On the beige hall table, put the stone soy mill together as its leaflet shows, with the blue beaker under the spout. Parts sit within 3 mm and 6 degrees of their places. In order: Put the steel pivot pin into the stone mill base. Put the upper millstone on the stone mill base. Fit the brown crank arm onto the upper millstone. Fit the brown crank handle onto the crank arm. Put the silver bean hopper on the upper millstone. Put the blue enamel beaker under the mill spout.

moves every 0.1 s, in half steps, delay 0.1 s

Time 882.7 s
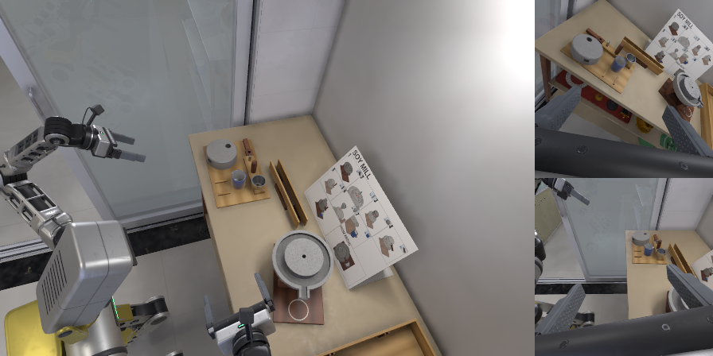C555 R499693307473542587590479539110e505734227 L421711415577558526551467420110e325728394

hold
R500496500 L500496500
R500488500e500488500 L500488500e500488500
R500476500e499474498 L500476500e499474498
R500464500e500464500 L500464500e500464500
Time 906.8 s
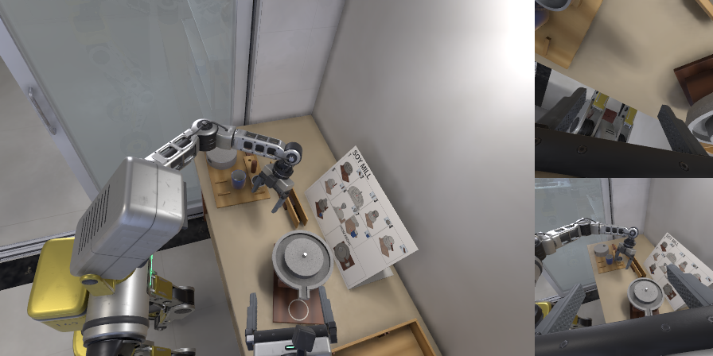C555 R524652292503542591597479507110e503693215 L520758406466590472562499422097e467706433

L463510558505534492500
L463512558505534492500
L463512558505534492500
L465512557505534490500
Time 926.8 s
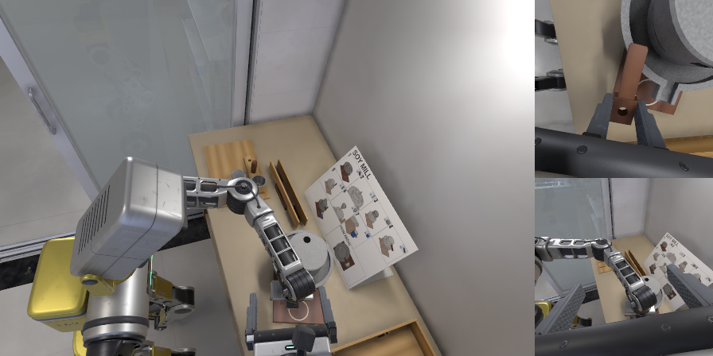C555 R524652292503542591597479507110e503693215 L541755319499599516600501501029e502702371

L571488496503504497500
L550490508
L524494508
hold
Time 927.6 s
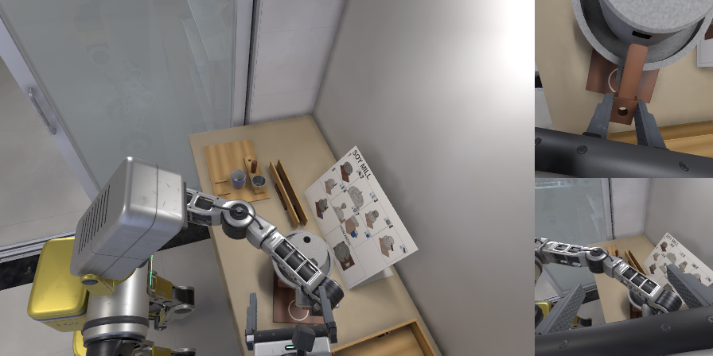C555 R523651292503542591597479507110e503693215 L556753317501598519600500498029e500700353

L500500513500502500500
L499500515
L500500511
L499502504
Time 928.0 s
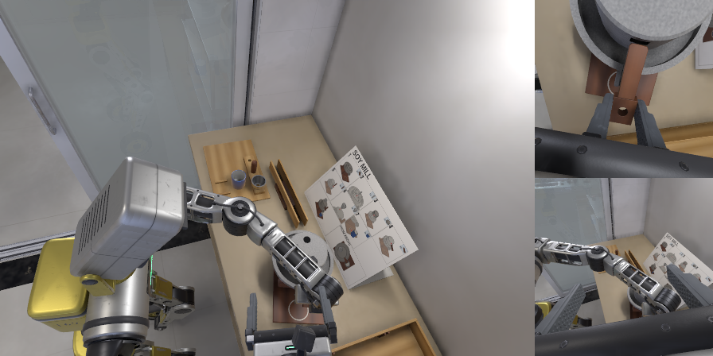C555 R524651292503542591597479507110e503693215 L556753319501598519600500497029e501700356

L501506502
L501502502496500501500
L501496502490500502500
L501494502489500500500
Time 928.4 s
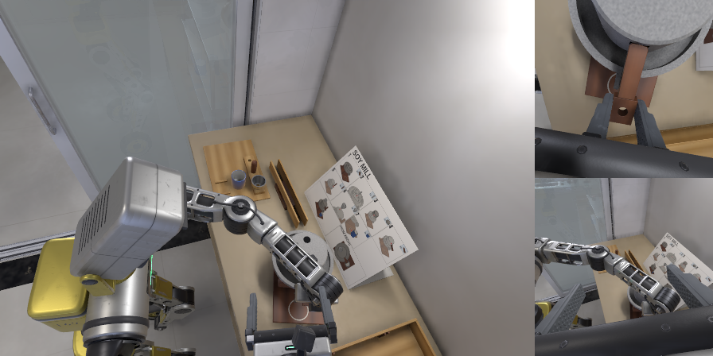C555 R524652292503542591597479507110e503693215 L556753320500599517600500497029e502700359

L499496503494500500500
hold
hold
hold
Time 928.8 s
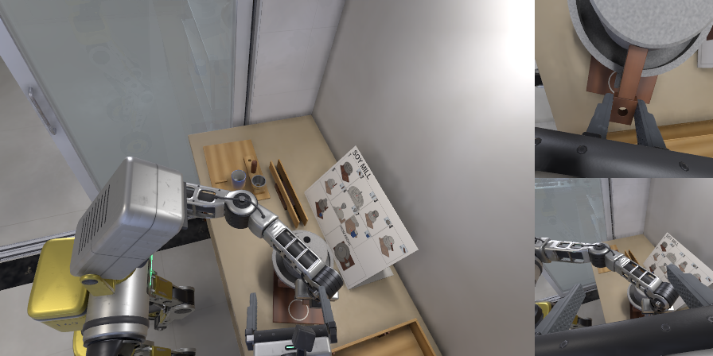C555 R524652292503542591597479507110e503693215 L556753320500599513600500497029e502700361

L501494504492500501500
L501488508483500500500
L501490515485500501500
L500494519494500500500
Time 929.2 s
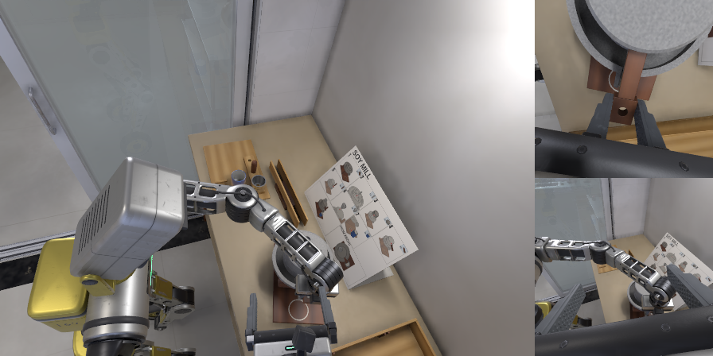C555 R523651292503542591597479507110e503693215 L556751322500600504600500497029e502700367

L500498523
L501500527500500500500
L501500525
L500500517
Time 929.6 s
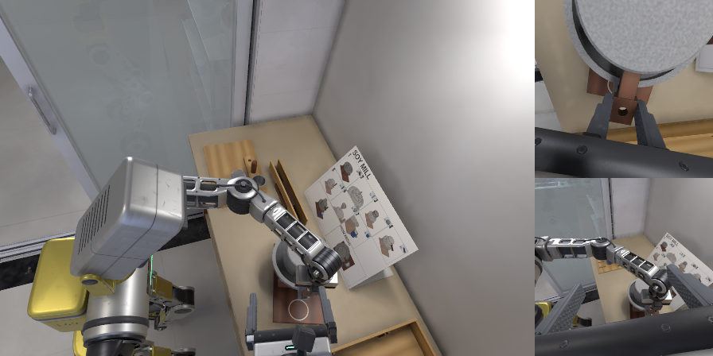C555 R523651292503542591597479507110e503693215 L556751327501600503600500497029e502700373

L499500509
hold
hold
L500500500500498500515
hold
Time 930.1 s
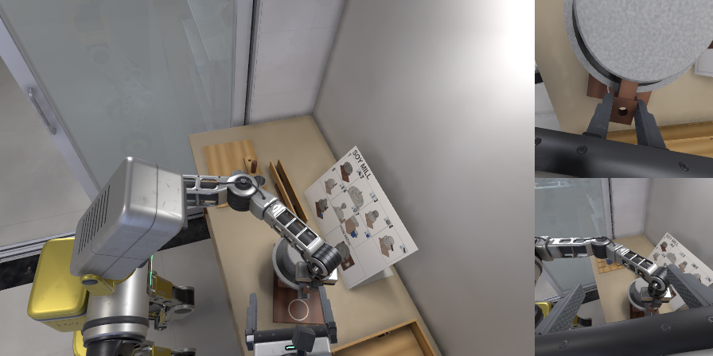C555 R524652292503542591597479507110e503693215 L556751328500600503600500497029e502700374

hold
hold
L500496500
L500476500
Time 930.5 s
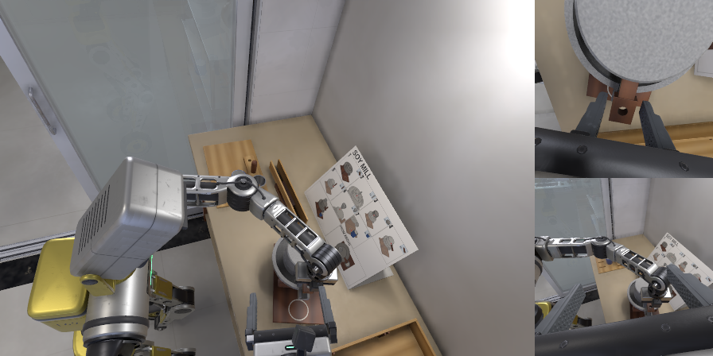C555 R524652292503542591597479507110e503693215 L556751328500600503600500498044e502700374

L499456504502502499504
L493452534506510500500
L485458569513518500500
L479466590516522498500
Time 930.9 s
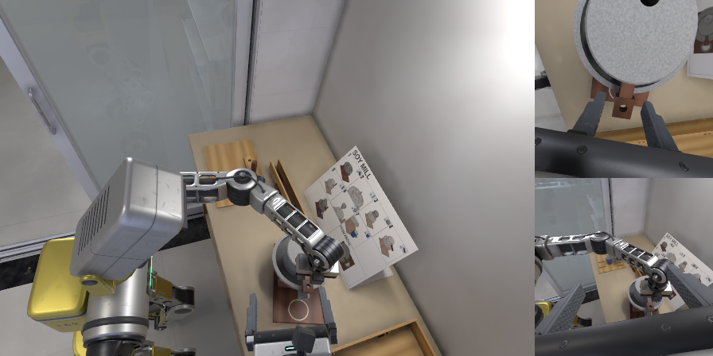C555 R523652292503542591597479507110e503693215 L555742334501600507600499493048e502696377

L475474596516524498500
L472482599516526498500e474472586
L468490601516526496500e466472589
L466496600516524496500
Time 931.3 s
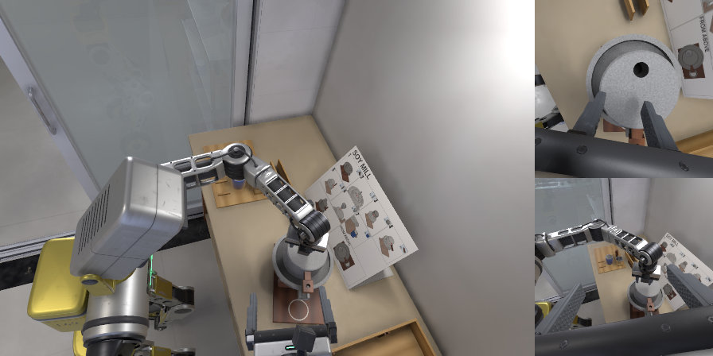C555 R523651292503542591597479507110e503693215 L548737358507598520596499472048e495690400

L466504600518524496500
L467510597517524494500
L464516596514524493500
L464520594512524493500
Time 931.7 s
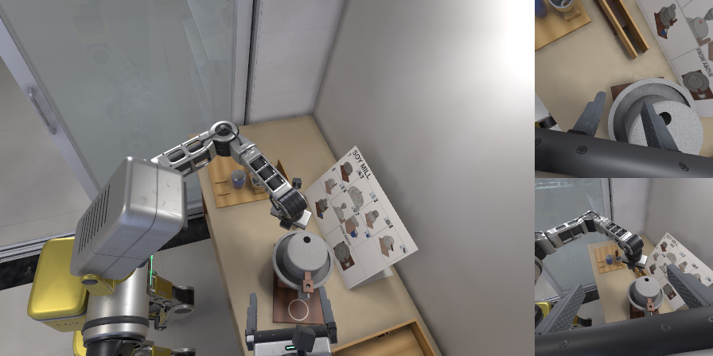C555 R524652292503542591597479507110e503693215 L540739380516594530589499454048e484690418

L463526592512524493500
L464528589514524493500
L466532589514526491500
L465534587512526491500
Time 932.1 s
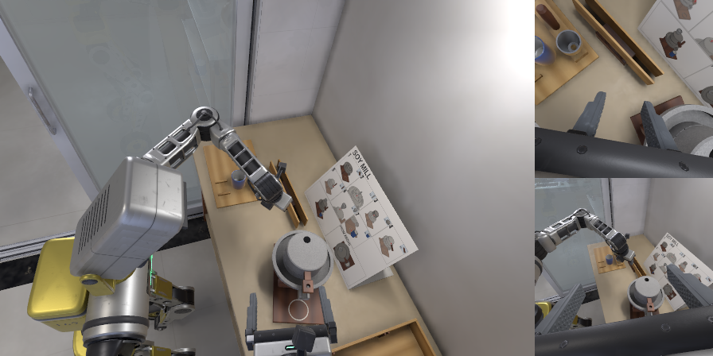C555 R524651292503542591597479507110e503693215 L532744397527590535580500440048e471693430

L465536587512524491500
L467538586511524490500
L467538586509524488500
L467538586509526488500
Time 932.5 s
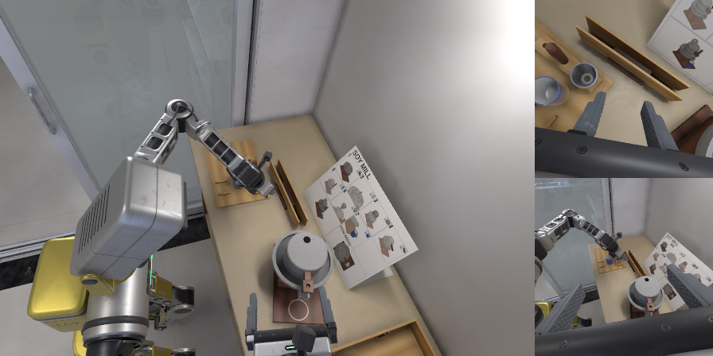C555 R524652292503542591597479507110e503693215 L523753419542584535565500424048e443699443

L469538586509526488500
L471538585508526487500
L472538587508524487500
L474536586506524487500
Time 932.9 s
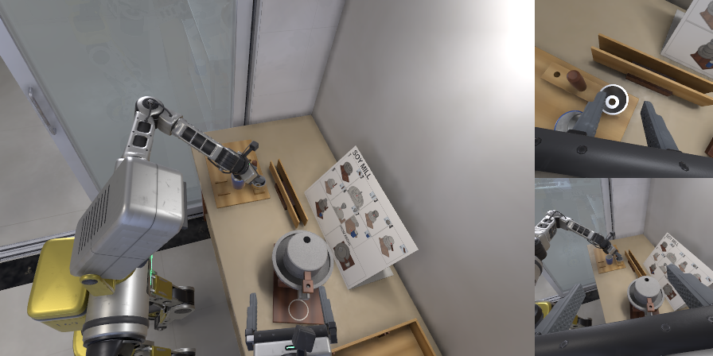C555 R523651292503542591597479507110e503693215 L516762438556577531548500412048e420700444

L475532583504526488500
L480526573505522490500
L486518556503516490500e474500492
L494510530e485502499
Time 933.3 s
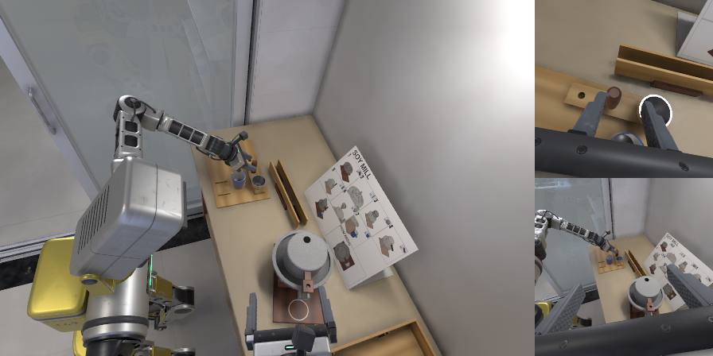C555 R523652292503542591597479507110e503693215 L511768454566571523533500406048e409699442

L499502509501502497500e496502499
L500498500e498500501
Le501500502
hold
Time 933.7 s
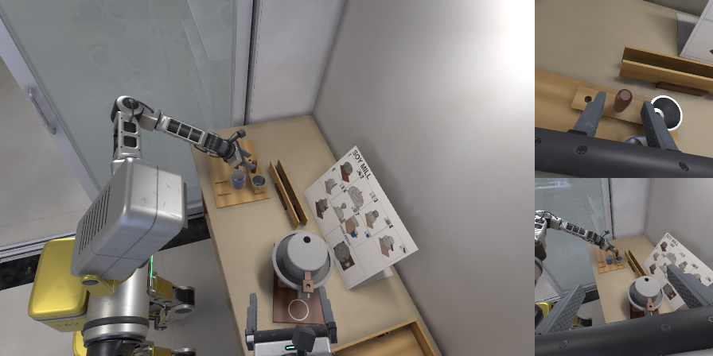C555 R523651292503542591597479507110e503693215 L511768455567570523532500405048e408699442

hold
L509512501
L516526503
L519532506499500503500
L519530506
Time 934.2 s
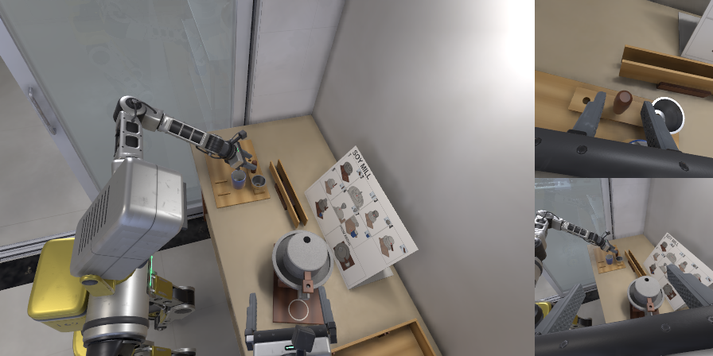C555 R524652292503542591597479507110e503693215 L513772456567571523532500405048e413700443

L517528505500500500500
L514524503
L510514503
L503504501
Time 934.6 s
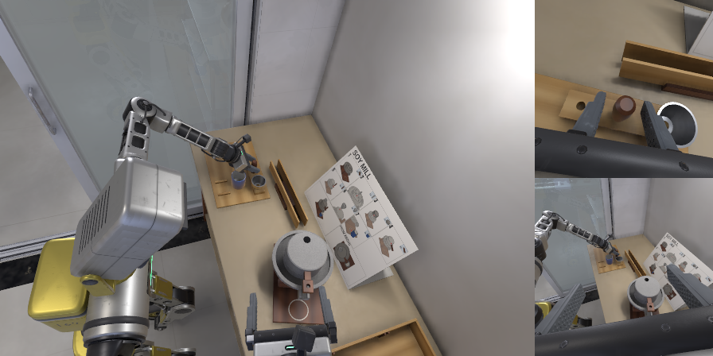C555 R524652292503542591597479507110e503693215 L517778457567571523532500405048e419702444

hold
L500498500500500500460
L500500500500500500460
L500500500500500500469
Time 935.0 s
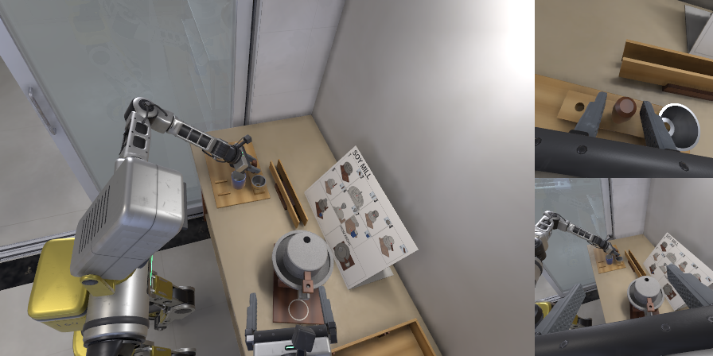C555 R523651292503542591597479507110e503693215 L517778457567571523532500405023e419702444

hold
L500496500
L500480500
L501460497500502500500
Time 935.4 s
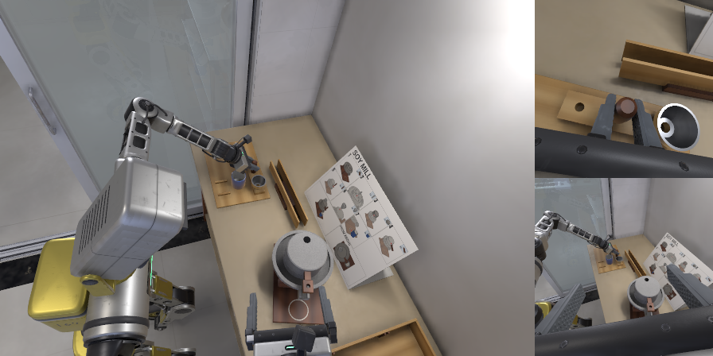C555 R524652292503542591597479507110e503693215 L517777457567571523532500405023e418702444

L503440484500506500500
L506428468499512503500
L511430443499516503500
L515436418499518503500
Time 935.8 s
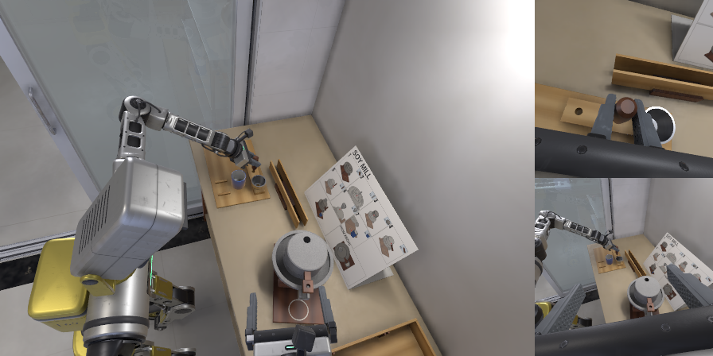C555 R523651292503542591597479507110e503693215 L518763452567572518526500403023e413700443

L517446405499518503500
L517456398499520503500
L518462396501520502500
L518466396501520502500
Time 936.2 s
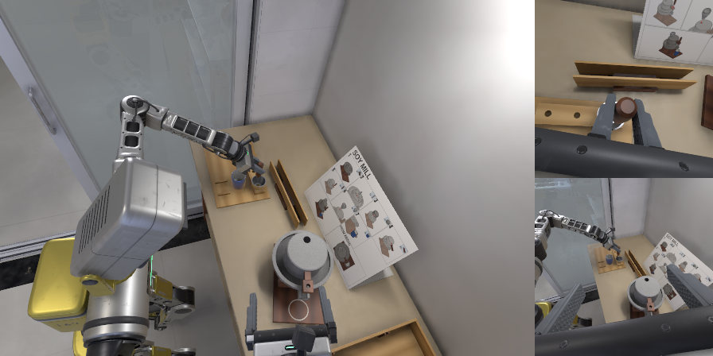C555 R523652292503542591597479507110e503693215 L522752430568573508512500401023e417700443

L515470395498518501500
L515472393498518501500
Re498500501 L515472393500520500500e562492501
L514474391500520500500e570490498
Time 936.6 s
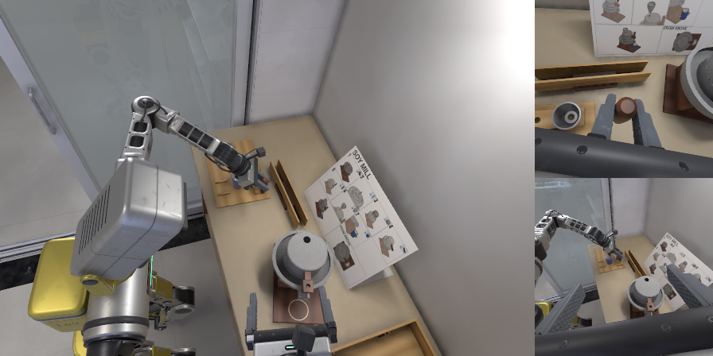C555 R523651292503542591597479507110e503693215 L526745407568573498497500400023e428700444

L515474393500518500500e576490492
L513476393500518500500e582492485
L515472393500520500500e585488482
L516474392500520500500e590486474
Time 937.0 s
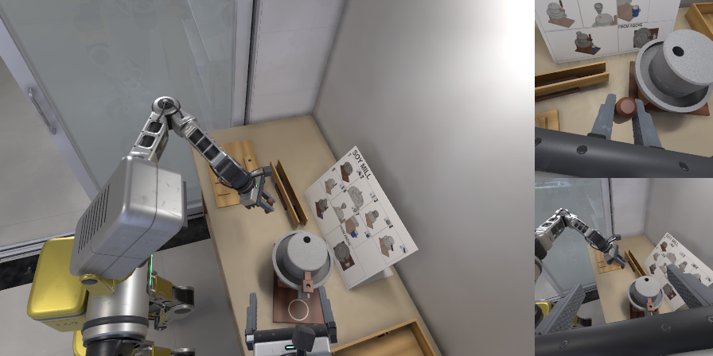C555 R523652292503542591597479507110e503693215 L529739383567574489483500401022e447697442

L518474391497520499500e590482466
L521476393497518499500e591484457
L526478395499518498500e590484449
L532480395499520496500e582484445
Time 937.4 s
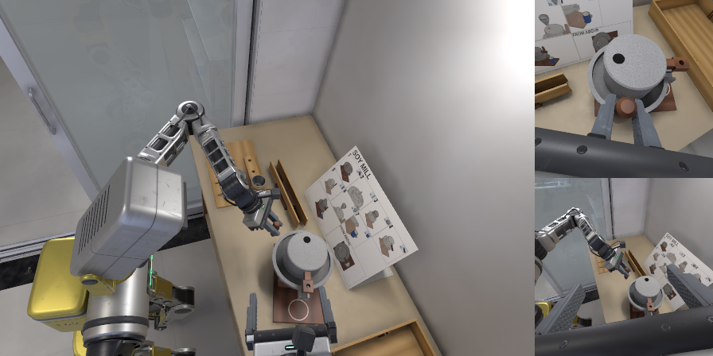C555 R523651292503542591597479507110e503693215 L534734359565573478469500405022e467693433

L540486398499520496500
L546492403499520496500
L543498419497516497500
L537502442497512499500
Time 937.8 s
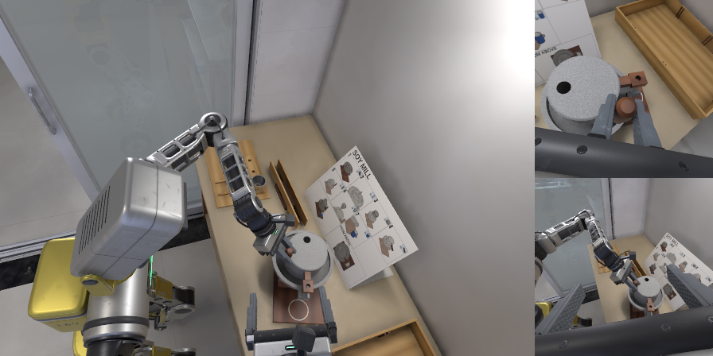C555 R524651292503542591597479507110e503693215 L544731337562572469455500411022e483693419

L521500471499508498500
L507500491
L500500500
hold
